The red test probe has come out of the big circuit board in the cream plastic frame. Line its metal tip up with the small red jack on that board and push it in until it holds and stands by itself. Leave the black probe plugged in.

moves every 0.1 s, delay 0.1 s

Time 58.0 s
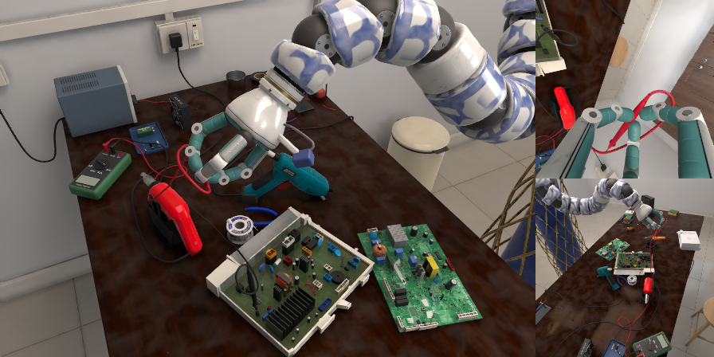C543 R484607361435565461431428494023t500506636i514523635m488523635e587594389

R539514492462519500500e569530505
R536516493460517499500e564533511
R535519493459516498500e560540518
R535523493457513496500e555547526
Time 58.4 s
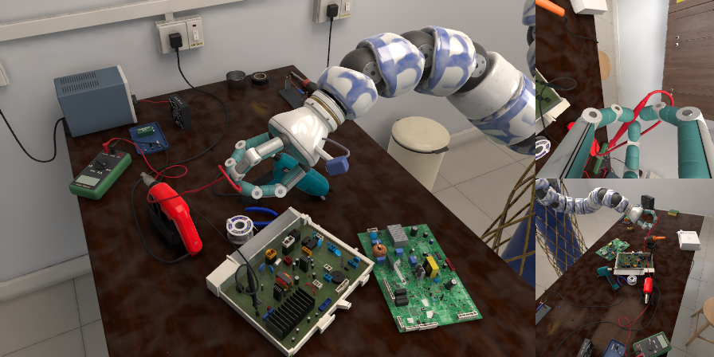C543 R494610358428550451433433531023t500506636i514523635m488523635e603601390

R533525492456511495500e553545526
R530529492457508496500
R525531492461506497500
R521532492465504498500
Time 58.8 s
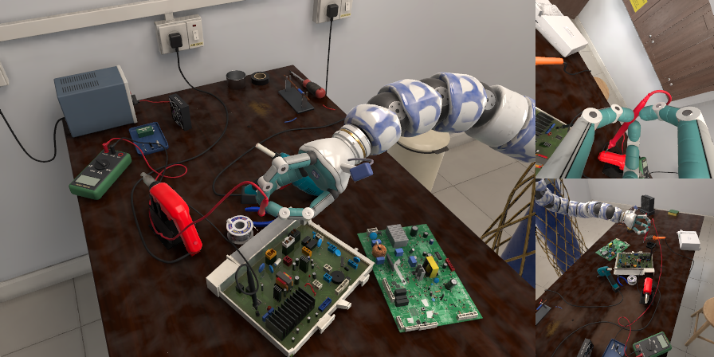C543 R503618355424528442435459565023t500506636i514523635m488523635e619615398

R517534494472502500500
R511534495479501502500
R509536494486499503500e504547534
R506536495489499504500e499543534
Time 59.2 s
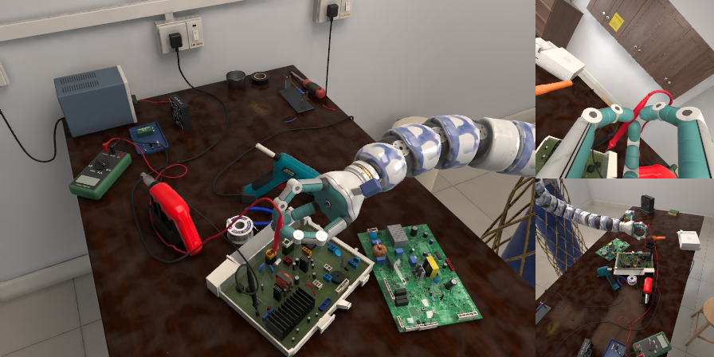C543 R508628353423510437437480575023t500506636i514523635m488523635e627628405

R505537494491498504500e496539533
R502540496494499503500
R500544497e487533533
R497545499498500501500e486527527
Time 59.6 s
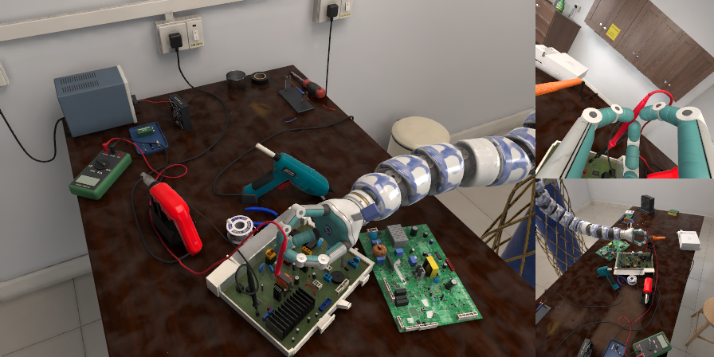C543 R509639351424501435436484575023t500506636i514523635m488523635e626641416

R496542499
R495535501
R496524501500501499500
R498516501
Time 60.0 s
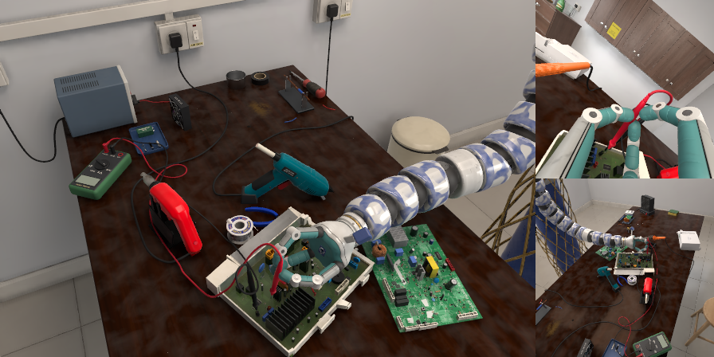C543 R508652351424499435436485575023t500506636i514523635m488523635e622649423

hold
hold
hold
hold
R501503499
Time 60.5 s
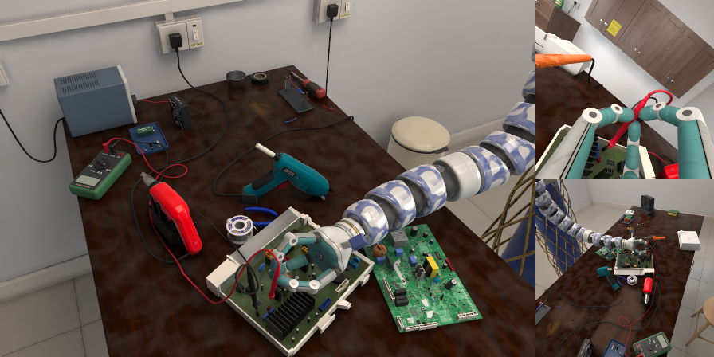C543 R507655351423500436436486576023t500506636i514523635m488523635e622650423

R502505499
R502507500
R502508500
R501507500
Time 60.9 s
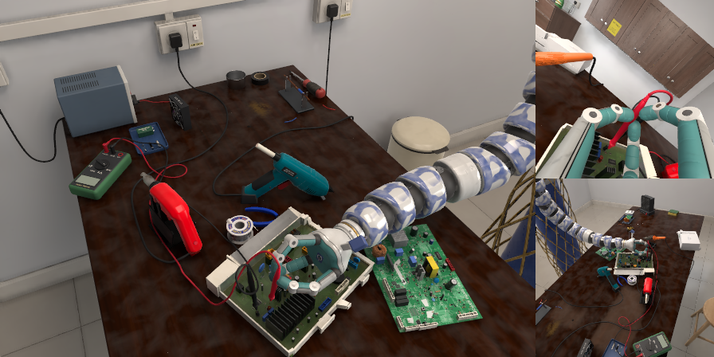C543 R507656351423500436436485576023t500506636i514523635m488523635e622650423

R501506500
R501504499
hold
hold
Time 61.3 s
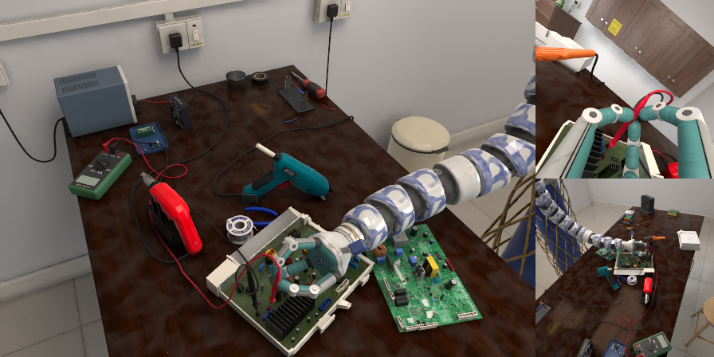C543 R507658351423500436436486576023t500506636i514523635m488523635e622650422

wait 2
R501499501
R501500501
R501501501
hold
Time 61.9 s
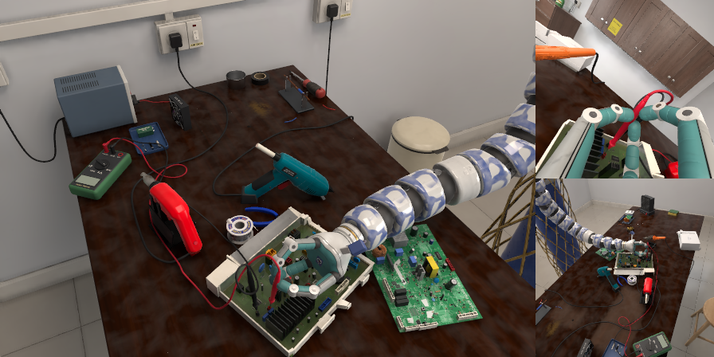C543 R507659351423500436436486576023t500506636i514523635m488523635e622650422

R500502500
R500502500
hold
hold
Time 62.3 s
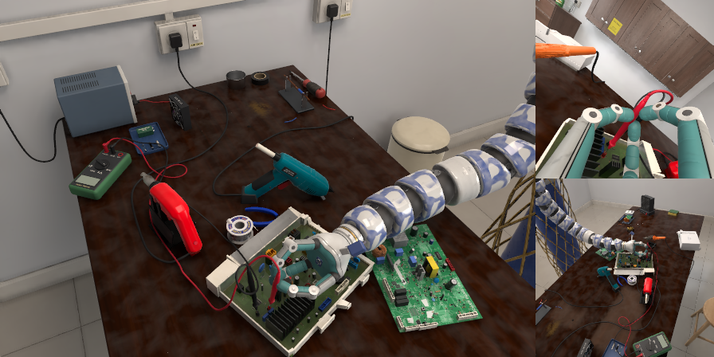C543 R507660351423500436436486576023t500506636i514523635m488523635e622650421

R501500500
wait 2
R501499500
hold
R501500500
hold
R501501500
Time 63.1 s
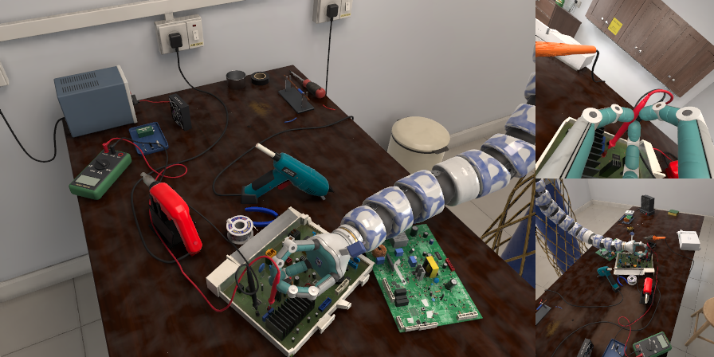C543 R507660351423500436436486576023t500506636i514523635m488523635e622650421

R501501500
R501501500
hold
hold
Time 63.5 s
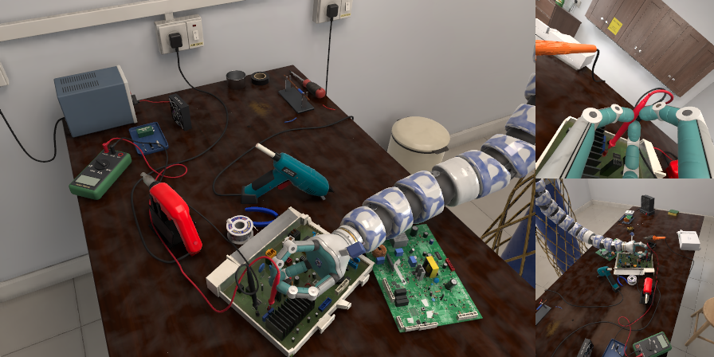C543 R507661352423500436436486576023t500506636i514523635m488523635e622650421

hold
R497498501t500516485i497490497m502490497
R493497503t500506495i499496499m500496499
R489496505t500499500i501500500m499500500
R489496505t500496501i503501500m497502500
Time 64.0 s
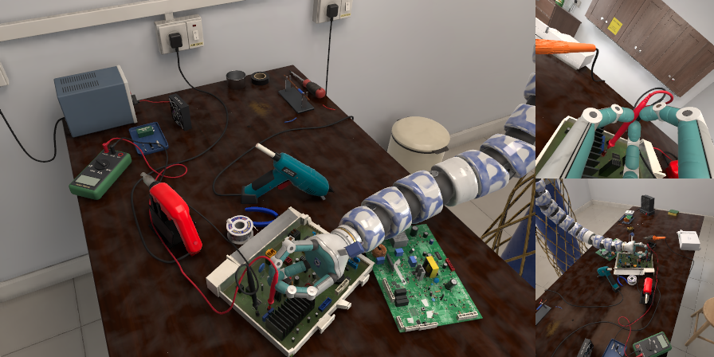C543 R506661352423500436436486576024t500506635i514524635m488523635e621650421

R491496504t500495500i506501500m495503500
R494497503t500473499i516502502m486501500
Rt500474499i512497500m490496499
Rt500480497i505493498m496492498
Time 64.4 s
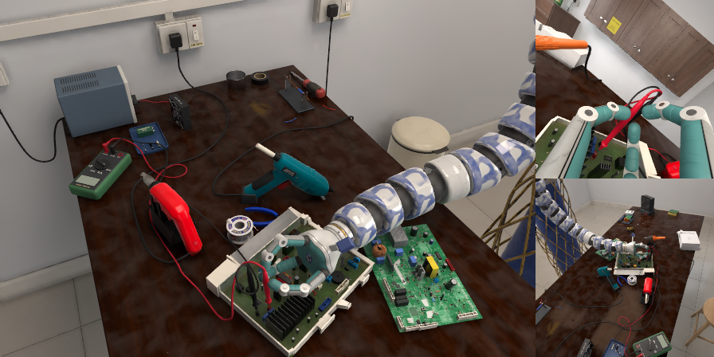C543 R503660353423500436436485576029t500495636i520525635m482525635e618650423

Ri498490497m501490498
Ri495491498
Rt500499499
Rm501498500
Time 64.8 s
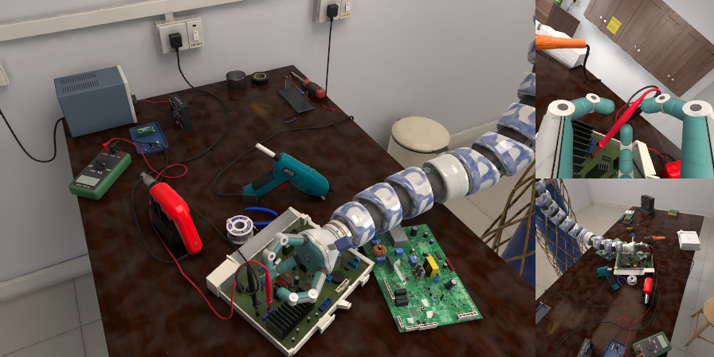C543 R502660354423500436436486576037t500476633i524515633m478514633e618650423

hold
Ri499499500
R502499500
R505500502502500499500
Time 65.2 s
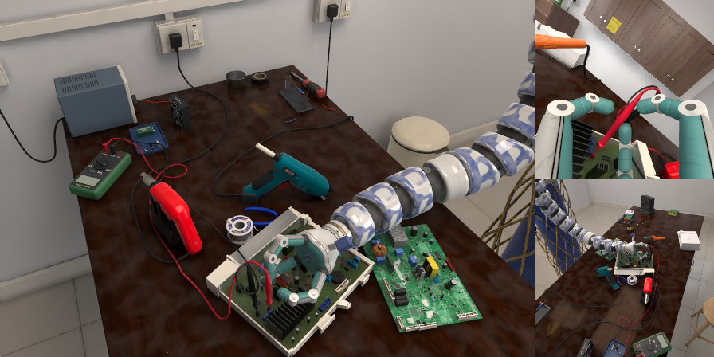C543 R502660354423500436436486576035t500475633i522513633m478513633e618650423

R508497503503500497500
R509494502504500496500
R508493501504501495500
R506493501504501495500e507494500
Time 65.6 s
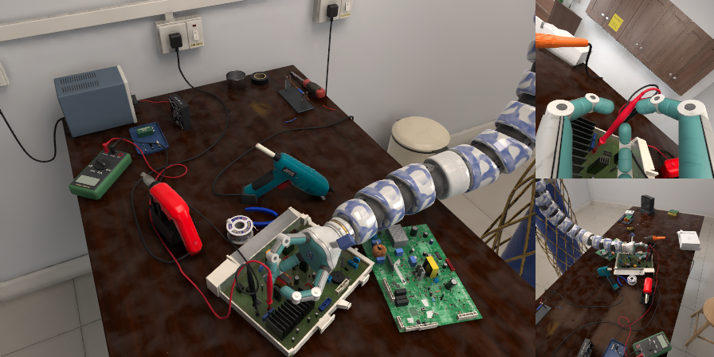C543 R504659354424504435436485575034t500475633i522513633m478513633e618651427

R505493501504502495500e511490486
R503494502504502495500e513485476
R503496502505502495500e513482470
R502495502505502495500e511479469
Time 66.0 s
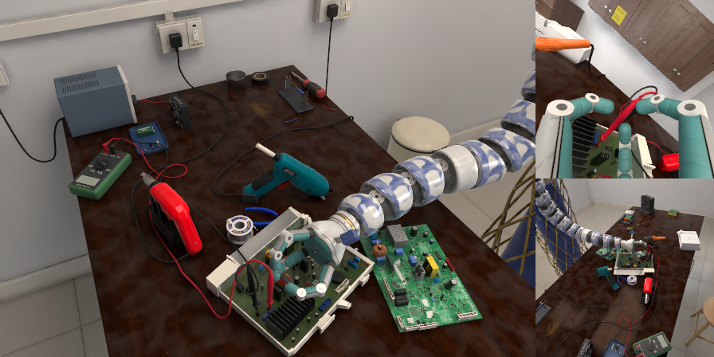C543 R505658355423511437436485575034t500475633i522513633m478513633e621648424

R502494503505502494500e509477470
R503494501506501492500
R503493502509502490500
R503494501510502488500
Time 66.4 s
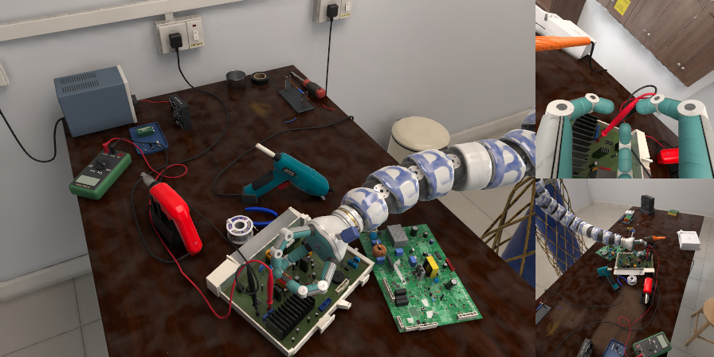C543 R506656355423519439437485576034t500475633i522513633m478513633e625641414

R503494502511503486500e500450458
R502493502513503485500e495449462
R501492503514503484500e491449466
R503492502515503483500e488454470
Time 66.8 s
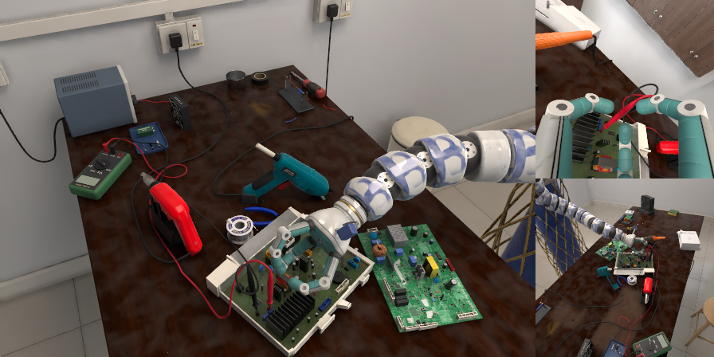C543 R507655356425536444436485576034t500475633i522513633m478513633e626627401

R503492501517502482500e484460475
R504491501521501481500e478463475
R501488502525499482500
R500487502527496483500
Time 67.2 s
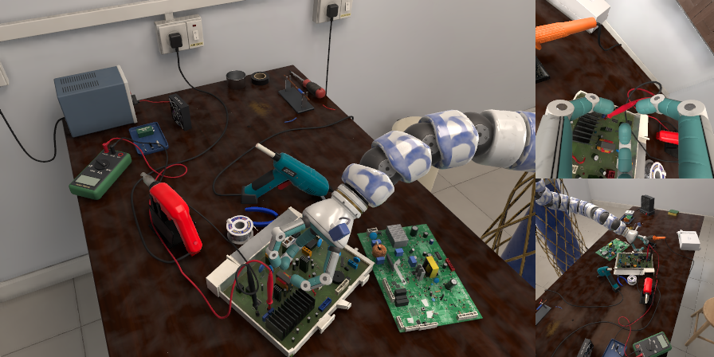C543 R508653356433558454435484574034t500475633i521513633m478513633e621613393

R501488502529494483500
R500487501529491483500
R499486501528490483500
R498487501527488482500e446468478
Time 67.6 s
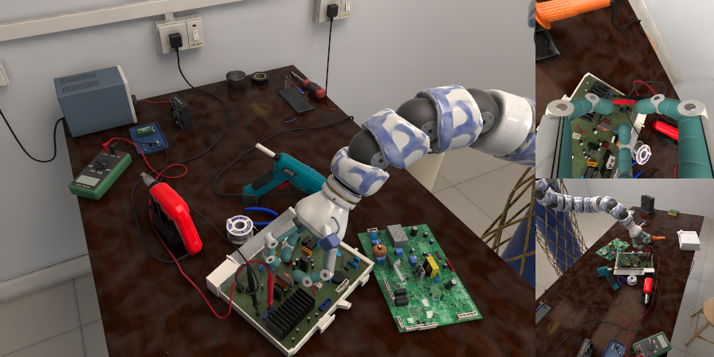C543 R508651356448580471427475563034t500475633i521513633m478513633e610605385

R498487501527487481500e444460479
R497487499525485481500
R496488499523483481500
R493488497521481482500
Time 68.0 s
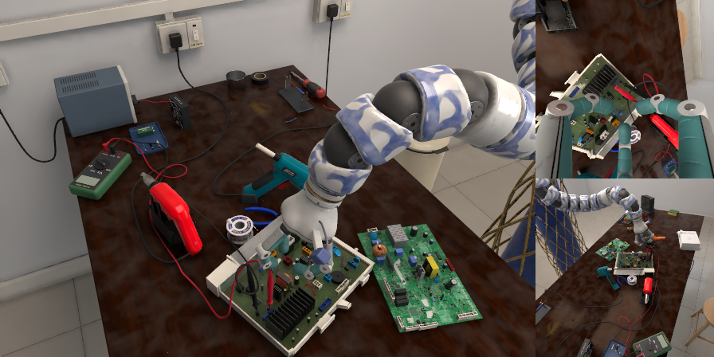C543 R508648356467594491414475545034t500475633i521513633m478513633e594595379

R492491496519479483500
R490493495516476485500
R489495493512474488500
R490498492508477491500e459478510
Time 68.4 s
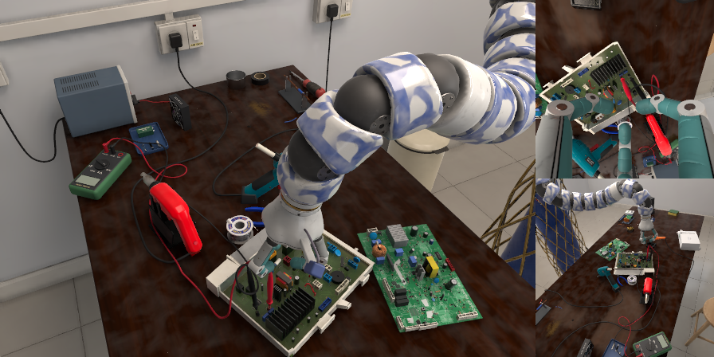C543 R505645355486599509403485517034t500475633i521513633m478513633e572584378

R490498492504482494500e468481512
R494499494501489497500e479487510
hold
R499499498
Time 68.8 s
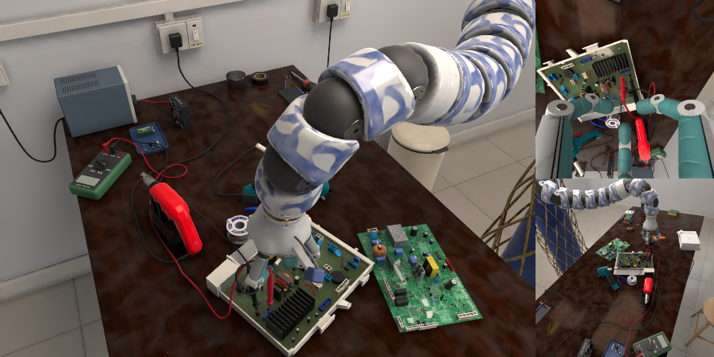C543 R503645353490599513400490498034t500475633i521513633m478513633e565580380

hold
hold
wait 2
R502500502500502500500
R503502503500504500500
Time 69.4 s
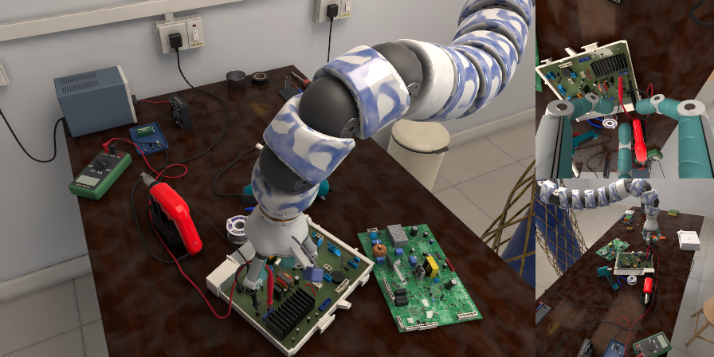C543 R502645353490599512400491496034t500475633i521513633m478513633e564579381

R503504504499508501500
R503507504499511502500
R502512504499510502500
R501518504499508501500e498509506
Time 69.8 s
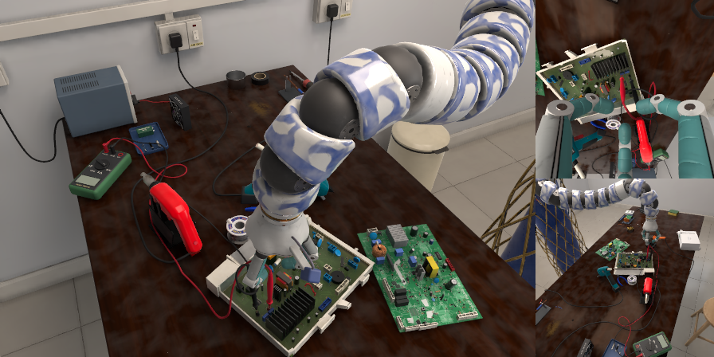C543 R503646354491599512401490503034t500475633i521513633m478513633e565581380

R500522503e497508510
R500524503e496509510
R501525502e496511508
R501524501e498512507
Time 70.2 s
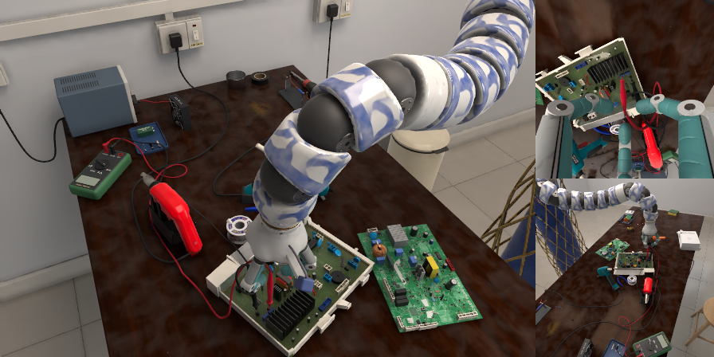C543 R502652355491599512401490510034t500475633i521513633m478513633e564584382

R501520501e498511505
R501515501e497508504
Re499505503
hold
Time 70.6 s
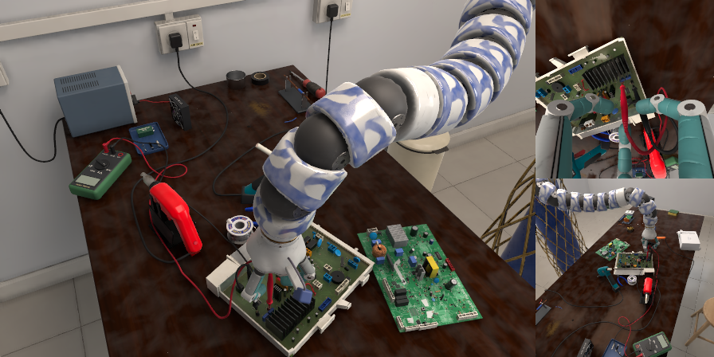C543 R502659355491599511401490510034t500475633i521513633m478513633e564587384

hold
hold
hold
Rt500504500i496497500m504497500
hold
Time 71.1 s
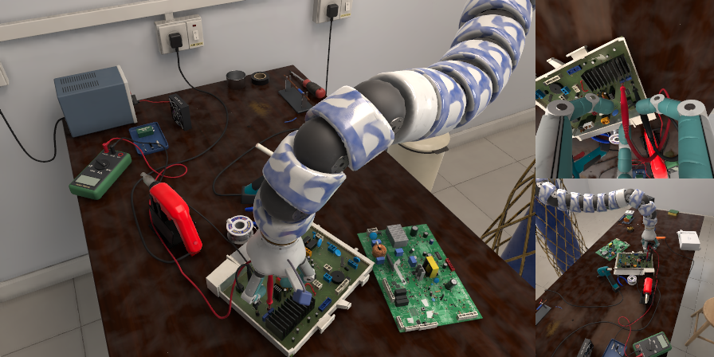C543 R502660355491599511401490510032t500476633i521512633m479512633e564588384

Rt500504500i495497500m504497500
Rt500504500i495497500m505497500
Ri495497500m505497500
Rt500503500i495497500m505497500
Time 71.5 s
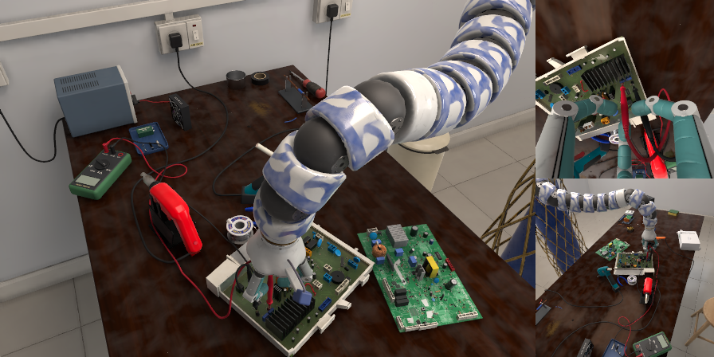C543 R502660355491599511401490510021t500481633i516509633m484509633e564588384

Rt500504500i495497500m505497500
Rt500504500i495497500m505497500
Rt500504500i495497500m505497500
Rt500505500i495497500m505497500
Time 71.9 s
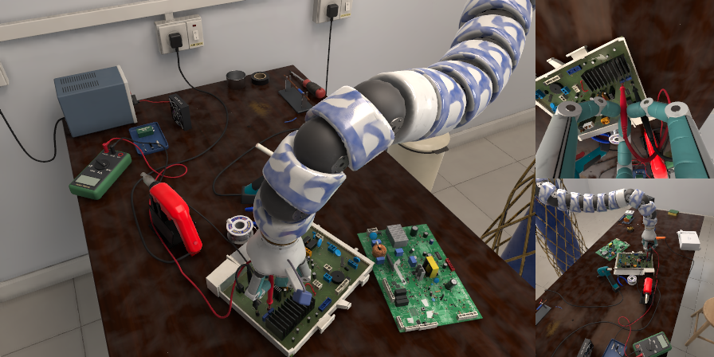C543 R502660355491599511401490510010t500485633i510506633m489506633e564588384

Rt500502500i499500499m501500499
Rt500502498i495497496m505497496
Rt500505495i491495492m509495492
Rt500507494i488493490m512493490
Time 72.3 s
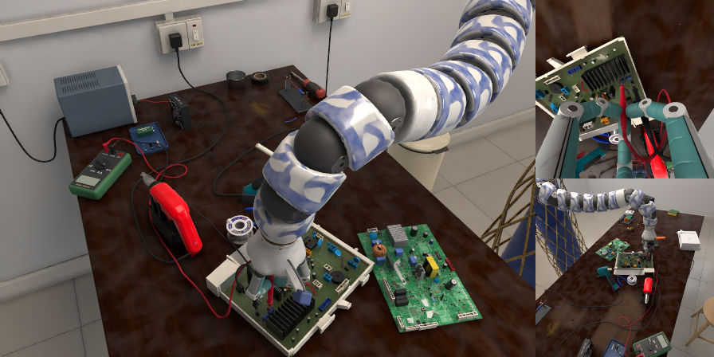C543 R502660355491599511401490510006t500487632i508505633m491505633e564588384

Ri489494491m511494491
Ri490494492m510494492
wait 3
Rt500504497i493496495m507496495
hold
hold
Rt500505497
hold
hold
R503500498501495500500
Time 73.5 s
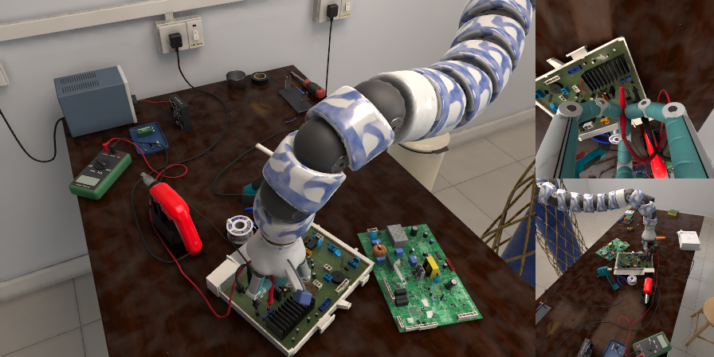C543 R502660355491599511401490510005t500487632i508504632m492505632e564588384

R505500497501490499500
R507501496502481498500
R507500496503474497500
R506500496503468497500m506495495e501497501
